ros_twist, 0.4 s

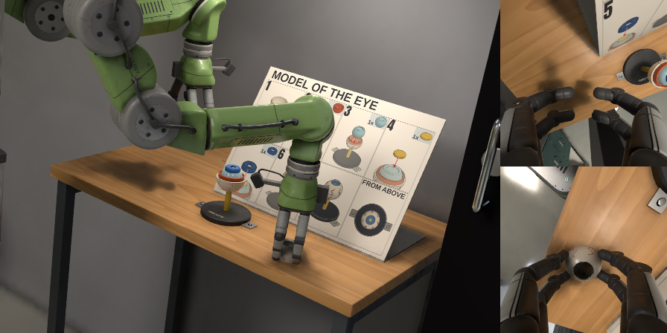R 427 -304 15, 0 0 -100, 76 64 0, 42, tips 19 -29 146, 18 29 146, -18 29 146, -18 -29 146. L 449 56 141, 0 0 -100, -26 -97 0, 24, tips 19 20 131, 18 -20 131, -18 -20 130, -18 20 131. Base. Camera -632 -1250 667, 66 67 -33, 74 -66 14

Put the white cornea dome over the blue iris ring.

right_twist: {linear: {x: 0.001, y: 0.001, z: 0.022}, angular: {x: 0.00, y: 0.00, z: 0.00}}
right_gripper: {position: 0.027}
right_thumb: {thumb_x: 0.000, thumb_y: 0.000, thumb_z: 0.000}
right_index: {index_x: 0.000, index_y: 0.000, index_z: 0.000}
right_middle: {middle_x: 0.000, middle_y: 0.000, middle_z: 0.000}
right_ring: {ring_x: 0.000, ring_y: 0.000, ring_z: 0.000}
left_twist: {linear: {x: 0.001, y: 0.000, z: 0.000}, angular: {x: 0.00, y: 0.00, z: 0.00}}
left_gripper: {position: 0.024}
left_thumb: {thumb_x: 0.000, thumb_y: 0.000, thumb_z: 0.000}
left_index: {index_x: 0.000, index_y: 0.000, index_z: 0.000}
left_middle: {middle_x: 0.000, middle_y: 0.000, middle_z: 0.000}
left_ring: {ring_x: 0.000, ring_y: 0.000, ring_z: 0.000}
cmd_vel: {linear: {x: 0.000, y: 0.000}, angular: {z: 0.000}}
